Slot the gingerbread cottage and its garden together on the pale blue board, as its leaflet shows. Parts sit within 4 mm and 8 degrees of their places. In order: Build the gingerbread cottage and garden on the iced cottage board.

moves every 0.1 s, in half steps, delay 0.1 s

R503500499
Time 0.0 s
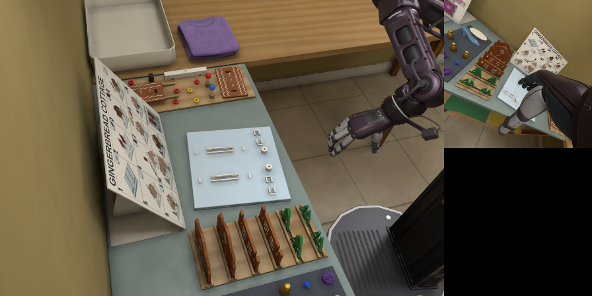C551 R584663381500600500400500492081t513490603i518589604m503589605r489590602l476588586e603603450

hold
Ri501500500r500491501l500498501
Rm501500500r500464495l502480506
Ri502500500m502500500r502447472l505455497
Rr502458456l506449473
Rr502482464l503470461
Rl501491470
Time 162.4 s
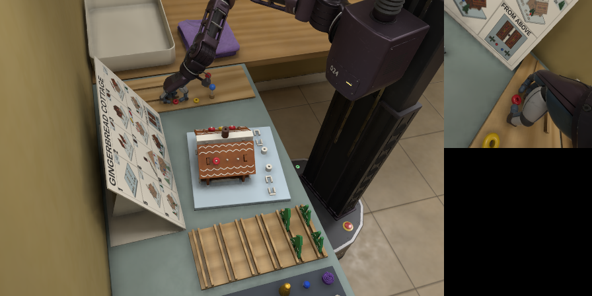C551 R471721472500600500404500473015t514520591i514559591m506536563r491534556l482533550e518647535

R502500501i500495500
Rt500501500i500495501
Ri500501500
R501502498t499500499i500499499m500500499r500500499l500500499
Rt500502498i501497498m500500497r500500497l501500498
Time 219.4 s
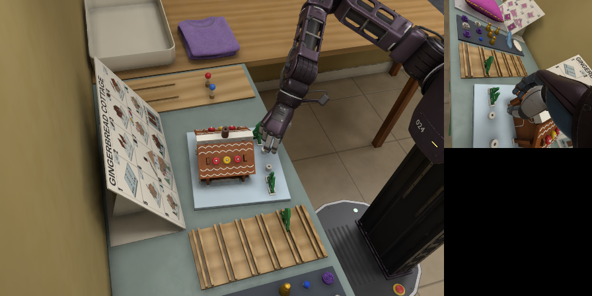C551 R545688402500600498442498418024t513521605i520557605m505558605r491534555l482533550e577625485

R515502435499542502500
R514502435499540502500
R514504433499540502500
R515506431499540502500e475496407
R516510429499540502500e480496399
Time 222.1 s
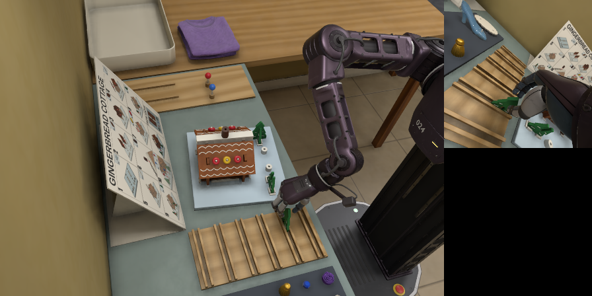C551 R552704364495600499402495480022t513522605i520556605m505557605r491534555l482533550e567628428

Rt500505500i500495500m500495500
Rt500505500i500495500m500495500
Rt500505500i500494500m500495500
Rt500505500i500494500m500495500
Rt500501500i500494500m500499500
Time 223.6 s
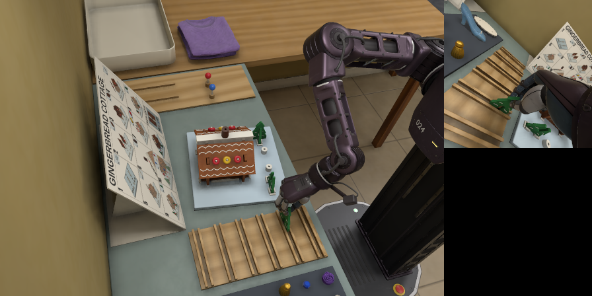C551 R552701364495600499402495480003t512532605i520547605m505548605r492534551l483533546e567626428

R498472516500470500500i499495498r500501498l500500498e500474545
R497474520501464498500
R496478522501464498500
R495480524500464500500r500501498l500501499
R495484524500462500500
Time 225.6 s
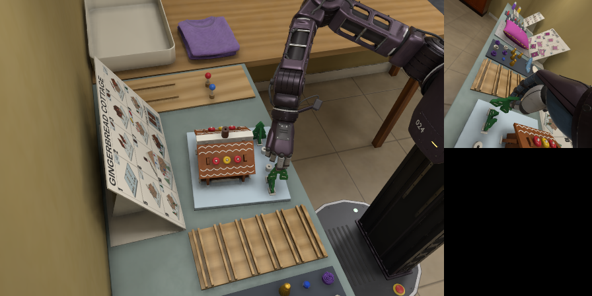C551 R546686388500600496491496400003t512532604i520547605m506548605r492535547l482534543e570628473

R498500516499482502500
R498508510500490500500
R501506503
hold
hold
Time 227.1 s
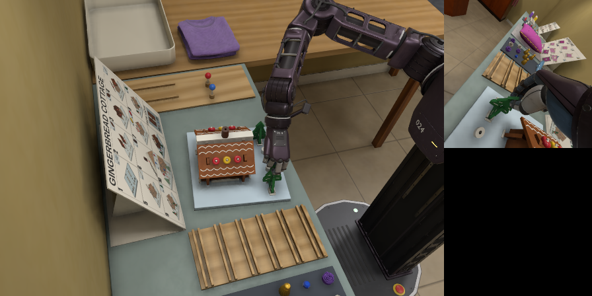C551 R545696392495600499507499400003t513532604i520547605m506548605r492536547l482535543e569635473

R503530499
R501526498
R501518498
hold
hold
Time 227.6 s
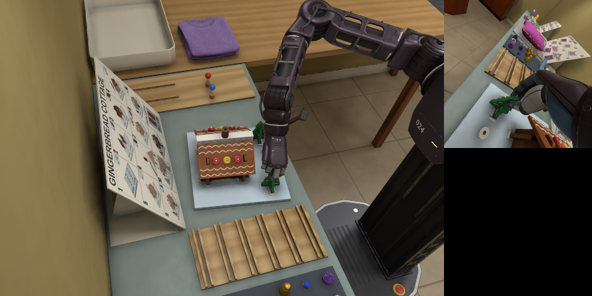C551 R545702391495600499507499400003t513532604i520547605m506548605r492536547l482535543e568638473

hold
R503500499t501505499i500497499m500498499
Rt500499500i500499500m500499500
Rt500498500i500502500m500502500
Rt500496500i500504500m500504500
Rt500490500i501512500m500511500r500500501l500500501
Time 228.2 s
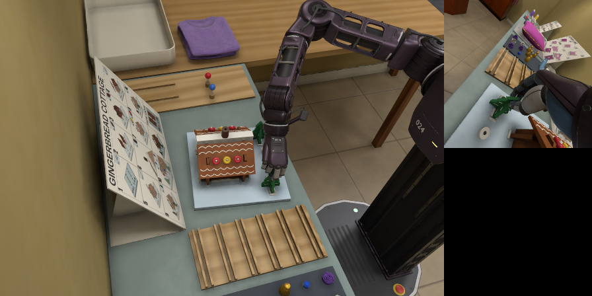C551 R545702391495600499507499400006t513530604i520547605m506548605r492536547l482535543e568638473

Rt500488500i500513500m500512500r500500503l500500503
Rr500499504l501498504
Rr500497504l500499503
Rr500498503l501498503
Rr500499503
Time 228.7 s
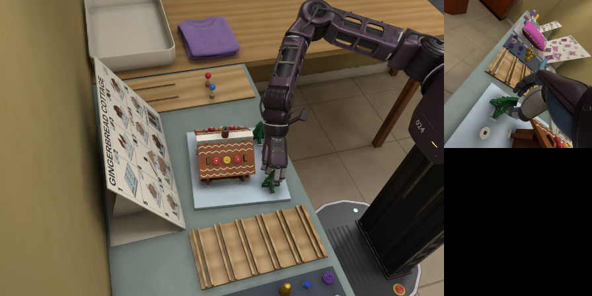C551 R545702392495600499507499400031t513518604i520561605m506561605r492535551l482534547e568638473

R503488499l501499502
R503468499r500500502e503482503
R498448510500502500500e510470514
R492436527500506500500l500500501
R486444555500514500500
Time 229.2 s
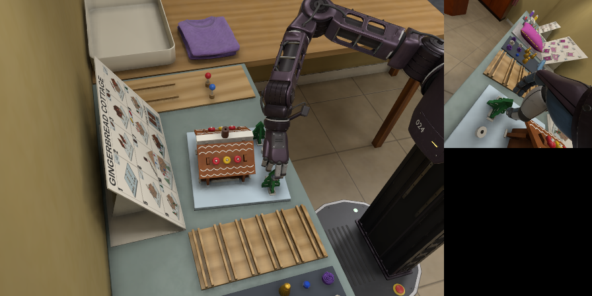C551 R545697392495600499506499400032t513517604i520562605m506562605r492534555l483532549e569635474

R480462584498524499500
R478482601499530497500e547498579
R479492603499534497500e551498574
R481494597501538498500
R482496589501540498500
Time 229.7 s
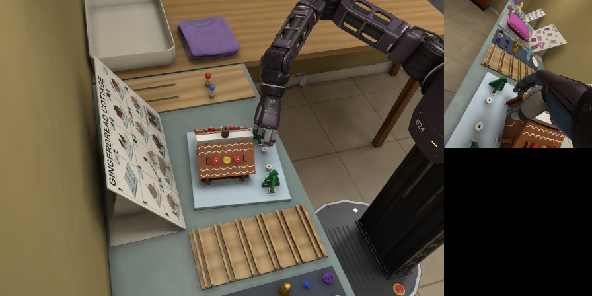C551 R539688414496600499485498401032t513517604i520562605m506562605r492534555l482532550e579632491

R482498583501538498500
R483500579501538498500
R482500577500538500500
R481500574500538500500
R479500573501538498500
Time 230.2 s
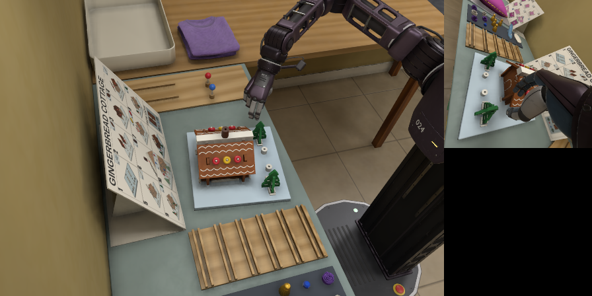C551 R534688436497600499452498413032t513517604i520562605m506562605r492534555l482532550e592635504

R477502573501540498500
R476502570500540500500e527504519
R477502568500538500500
R472502569500538500500
R470506570501538498500
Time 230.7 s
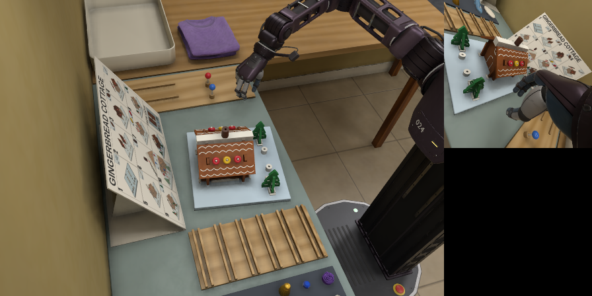C551 R528688455498600499424498435032t513517604i520562605m506562605r492534555l482532550e600638510

R465506570501538498500
R464508570501538498500
R457508569502538501500
R449510573502538501500
R442516575503538499500
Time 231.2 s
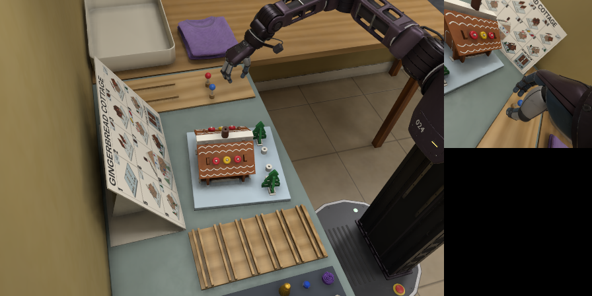C551 R519690474499600499407499464032t513517604i520562605m506562605r492534555l482532550e601639511

R434520574501538498500
R431524566502532501500
R436528553502526501500
R451530535502518501500
R472530517501510503500
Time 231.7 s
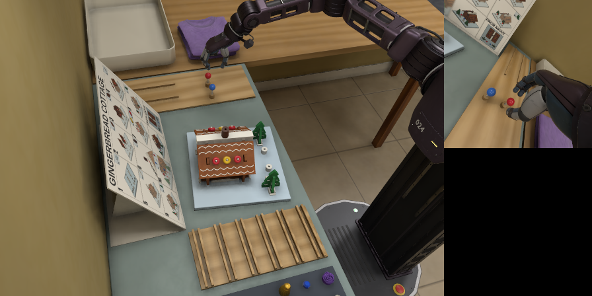C551 R502696492501600500400501494032t513517604i520562605m506562605r492534555l482532550e590639503

R489522507501504503500
hold
R501500498
hold
hold
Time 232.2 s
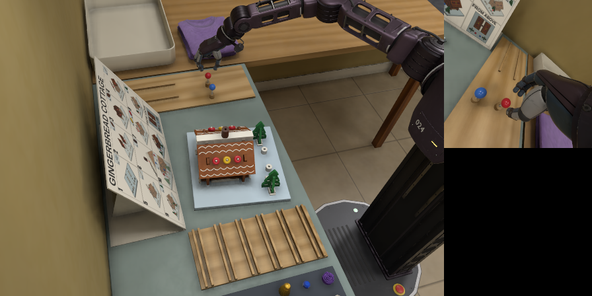C551 R498701495500600500400500499032t513517604i520562605m506562605r492534555l482532550e586641500

hold
hold
R503498497
R504498495
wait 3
R501510498
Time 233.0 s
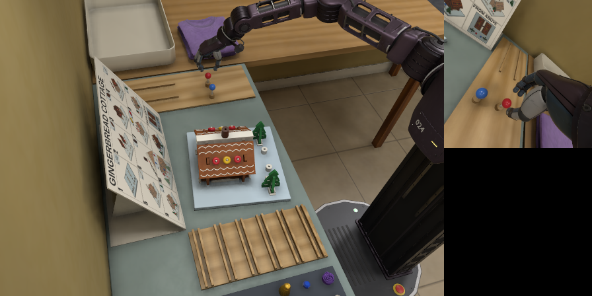C551 R498701495500600500400500499032t513517604i520562605m506562605r492534555l482532550e586641500

R501524498
R501528498
R503524499
R503518497
R501510496
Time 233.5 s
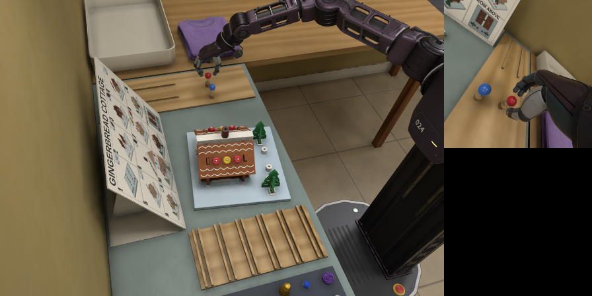C551 R498707495500600500400500499032t513517604i520562605m506562605r492534555l482532550e585644499

R501504496
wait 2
R503498499
hold
Rt500505500i500495500m500495500
hold
Ri500495500m500495500
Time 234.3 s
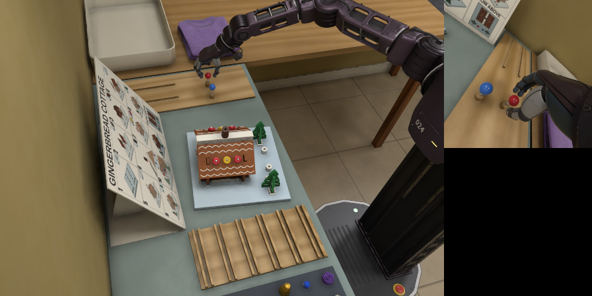C551 R498708495500600500400500499027t513519604i520559605m506559605r492534555l482532550e585644499

Rt500504500i500495500m500495500
Rt500504500i500495500m500495500
Rt500504500i500495500m500495500
Rt500499500i500499500m500495500
Rt500504499i499498499m499499499
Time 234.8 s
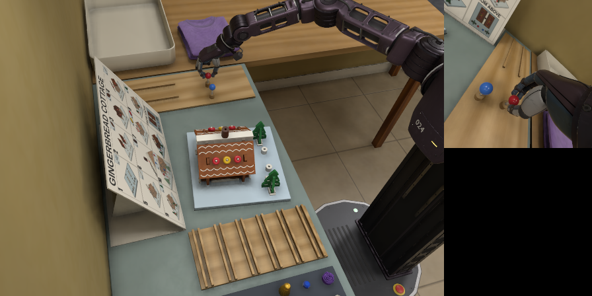C551 R498708495500600500400500499018t513523605i520553606m506553605r492534555l482532550e585644499

Rt501509497i499496498m499498498r500500498l500501498
Rt501508498i499497499m500500499l501500498
Rm500498499r500500497l501500498
Rt500506499i500496499l500500498
Rr500500498l500500498
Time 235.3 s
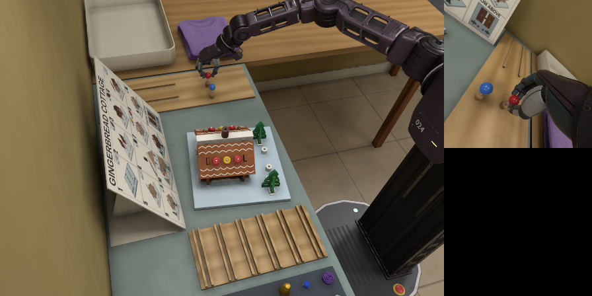C551 R498708495500600500400500499017t513524604i520553605m505552605r492534553l483533548e585644499

Rr500500498l500500498
Rt501507498i499496499r500500498l500501498
R503496499r500501498
R503484499m500497499
R503468497i499495499l500501499
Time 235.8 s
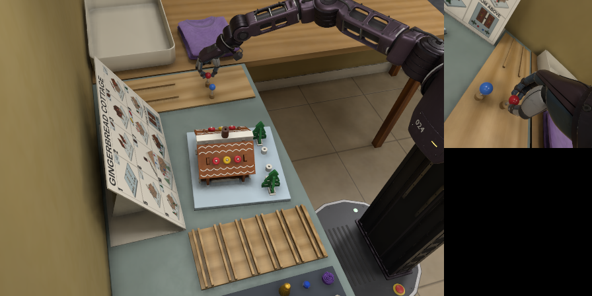C551 R498708495500600500400500499016t512524604i520553605m505552605r492534550l482534545e585644499

R506448489500498500500r499501499
R511432481500494500500t501508498l500501499
R523424462500490500500r500501499e523464517
R536424439500486500500
R544436420500482500500t501509498m500497499r500501499l500500499
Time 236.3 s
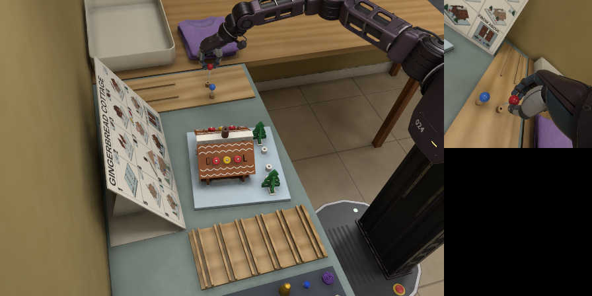C551 R500694491500600500400500495016t513524604i520552605m505552605r491535549l482535544e589639502

R548448411501480498500
R550462405501480498500
R553470402500480500500r500500499
R554476401498480499500
R554482401499480497500e498484495
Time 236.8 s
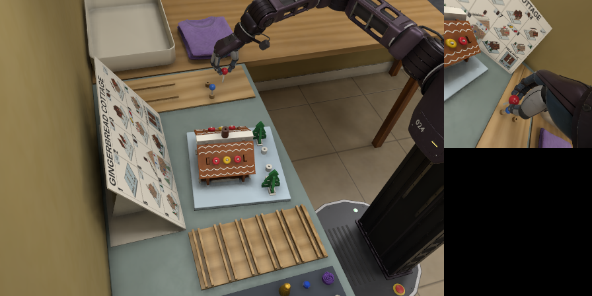C551 R513681466499600501403499476016t513524604i520553606m505552605r492536547l482535543e594634506

R555488399501478498500
R555494397501476498500
R555500397499478497500
R555504399499478497500
R554508401498480499500e472482471
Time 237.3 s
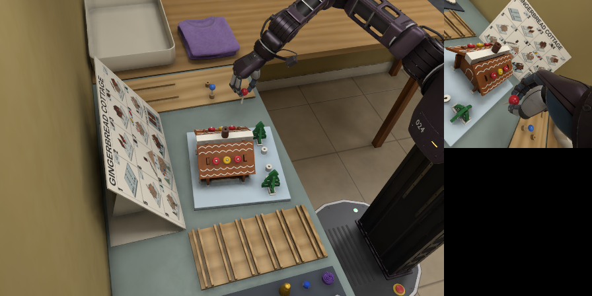C551 R526679443500600501408500460016t513524604i520553606m505552605r492536547l482535543e591631503

R554512401498480499500e470478465
R554520401500480500500
R553530404500482500500
R547544413498484499500
R540556425499486497500
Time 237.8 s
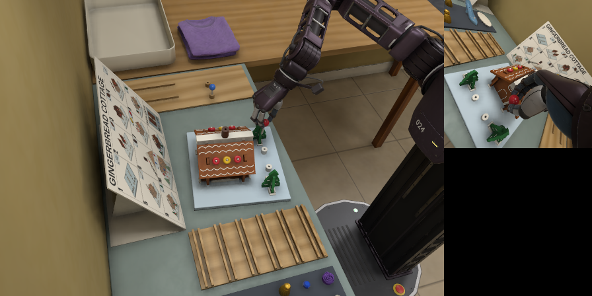C551 R539684417500600501417500444016t513524604i520553606m505552605r492536547l482535543e582627492

R526562452500490500500
R513562477500494500500
R507552494e490524492
R503538499
R503518499
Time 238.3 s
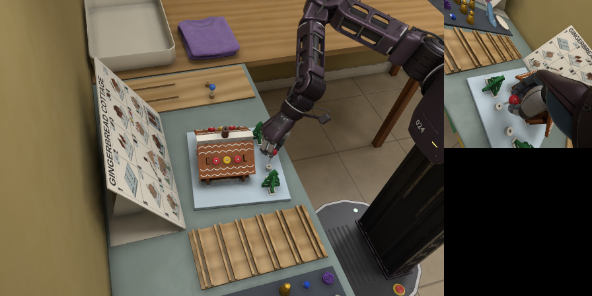C551 R545699407501600501421501438015t513524604i520553606m505552605r492536547l482535543e575633484

hold
hold
R500500500
R499502497501500496500
R500504496505500493500
R500506496
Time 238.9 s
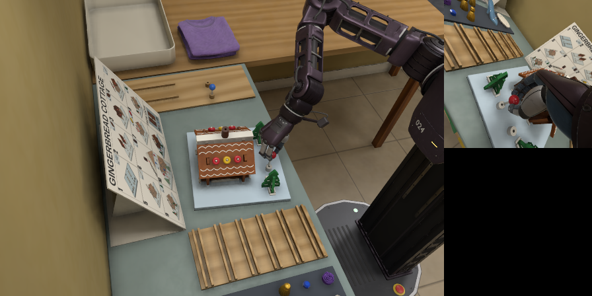C551 R545702407502600501421502438015t513524604i520553606m505552605r492536547l482535543e574634483

R501508498
R503510499
R503510499
R501498498t500507498i499494498
R501494498
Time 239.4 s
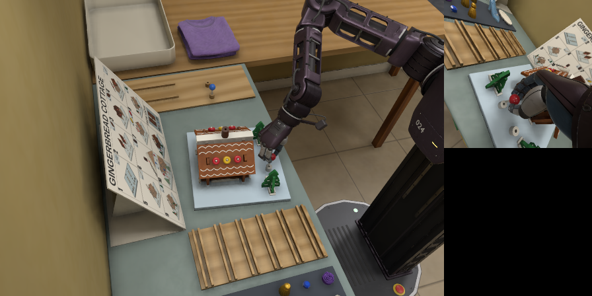C551 R545704406503600503422504438014t513525604i520552605m505551605r492536547l482535543e573635482

hold
hold
hold
hold
R503494499499500502500
R503490499499500504500
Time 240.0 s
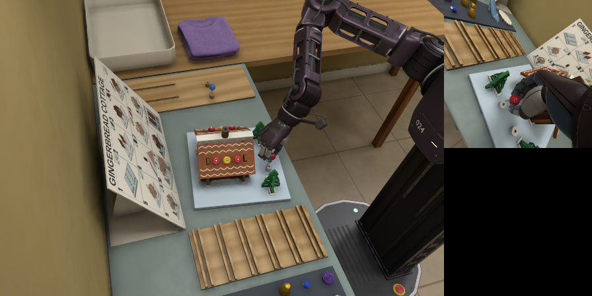C551 R545703406504600503422505438014t512525604i520552605m505551605r492536547l482535543e573635482

R503488499498500506500
R502490501
R502494501499500502500
hold
hold
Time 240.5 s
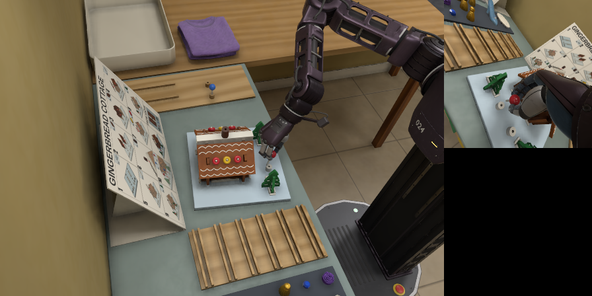C551 R545701407501600501421501438014t512525604i520552605m505551605r492536547l482535543e574634483

hold
Rt502508499
R501500498500502500500
R501500498501510496500
R501500498502516494500
R501500496503518492500
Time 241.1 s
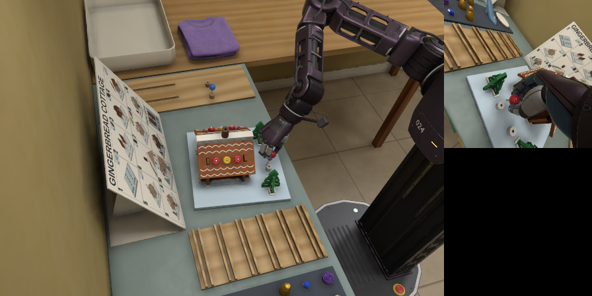C551 R545701407502600502420502440014t512525605i520552605m505551604r492536547l482535543e574634483

R501500496503520491500
R501500498504522489500
R501502498504526489500
R501502498504526489500
R501502498504526489500
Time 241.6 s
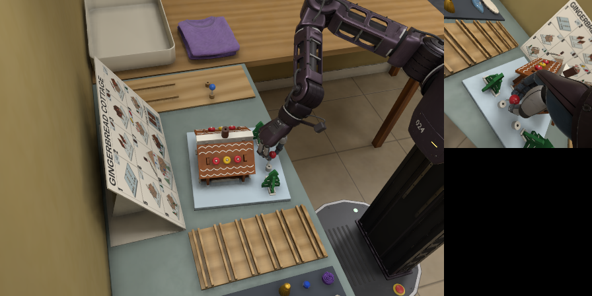C551 R545701406511599503410511457014t512525605i520552605m505551604r492536547l482535543e572634479

R501500498504528489500e492490480
R499500497503524491500
R501500498503520491500
R501500498503516492500t502508497m500499500
R501500498504516495500
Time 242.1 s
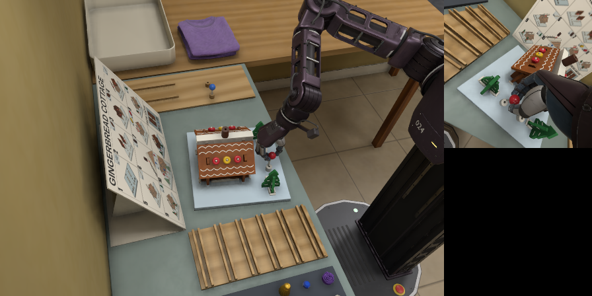C551 R545702406521598503405521478014t512525605i520552605m505551604r492536547l482535543e570632474

R501500498503512497500
R503500499501506498500
R503498499
R503498499
hold
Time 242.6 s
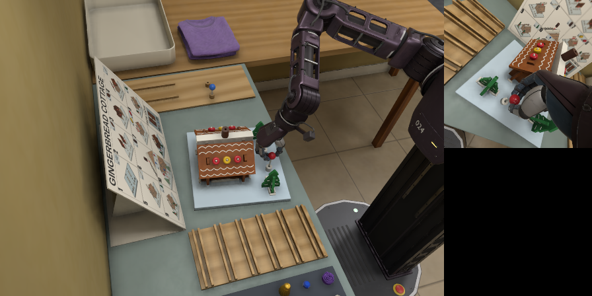C551 R545702406525597502404525487014t512525604i520552605m505552605r492536547l482535543e569632472

hold
R503502497503500499500
R503506499505500498500
R503508499
R503510499
R503510499502500501500
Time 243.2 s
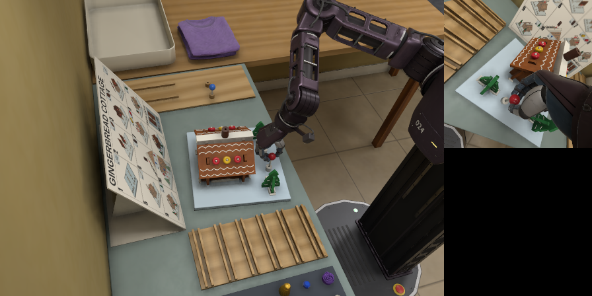C551 R545703406526597504404526487014t512525604i520552605m505552605r492536547l482535543e569632471

R503510499
R503510499
R503510499
R501510498
R501508498
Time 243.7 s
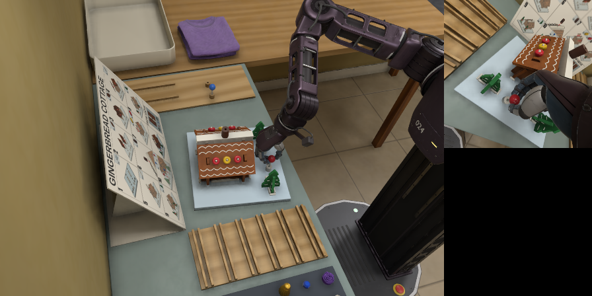C551 R545706406526597505404526488014t512525604i520552605m505552605r492536547l482535543e568634470

R503504499
hold
R503500499
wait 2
Rt501504499i499497499m500499500
Rt500499500i500499500m500499500
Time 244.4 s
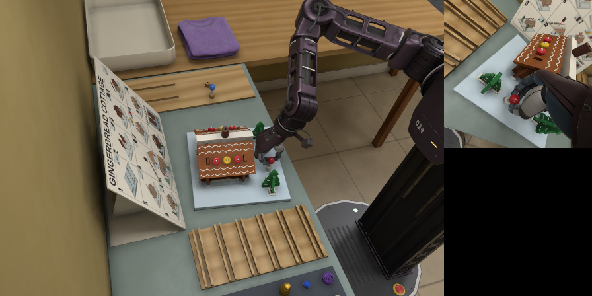C551 R545707406526597505404526488014t512525604i520552605m505552605r492536547l482535543e568635470

Rt500498500i500502500m500502500
Rt500496500i500504500m500505500
Rt500493500i500509500m500510500r500500501l500500501
Rt500495500r500497503l501498502
Rr500498505l501498504
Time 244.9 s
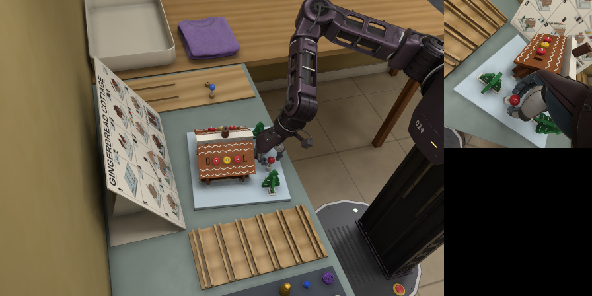C551 R545707406526597505404526488028t512519604i520559605m505559605r492536548l482535543e568635470

Rr500499503l500499503
R503488499r500500502
R503468499r500500502l500500503
R503444499e509466510
R503420499r500500502e514452509
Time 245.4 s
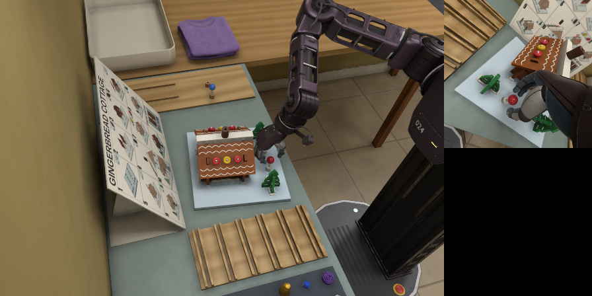C551 R545703406526597505404526488032t512517604i520562605m505562605r492534553l482533548e568633471

R499406504500498500500r500500502l500500501e520438510
R493404512e527434519
R480424535499496502500
R463454565498492506500r500500501
R450480588495490507500
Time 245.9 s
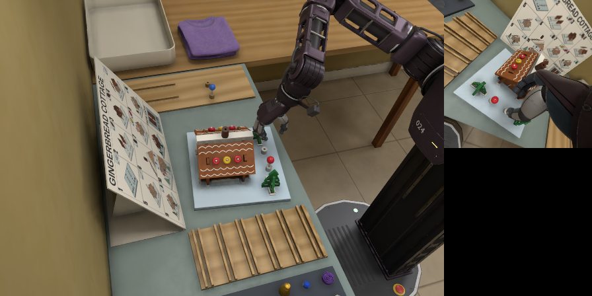C551 R542682411524597505404525485032t512517604i520562605m505562605r492534555l482533550e574620475

R447492596495488507500
R448496594497486509500
R450500590497486509500
R449504592497486509500
R450508595497484509500
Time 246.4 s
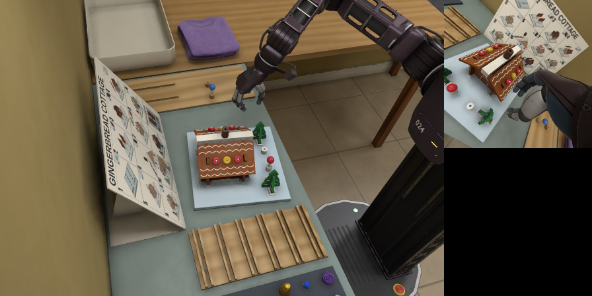C551 R527681436517598503405517473032t512517604i520562605m505562605r492534556l482533550e583627493

R451510593498484512500
R450512590498484512500
R450516590498486510500e516520519
R449524592498486510500e505516508
R452530589498486510500
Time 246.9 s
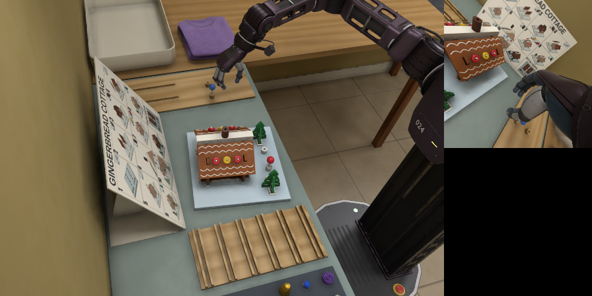C551 R512685463508600501409507458032t512517604i520562605m505562605r492534556l482533550e589636502

R454538585498486510500
R460546573499488508500
R469552555502490507500
R481550534502494507500
R493540514500496504500
